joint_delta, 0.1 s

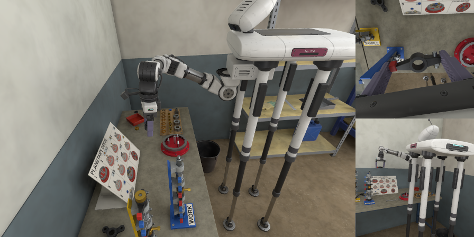R joints -2 115 -81 84 -72 99 71, 610 410 416, 11 4 -99, 34 -94 0, 87. Torso joints 654. Base. Camera 434 1014 845, 8 -84 -54, -100 -7 -3

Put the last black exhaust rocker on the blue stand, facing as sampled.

R424513481463520511580490 B500500500
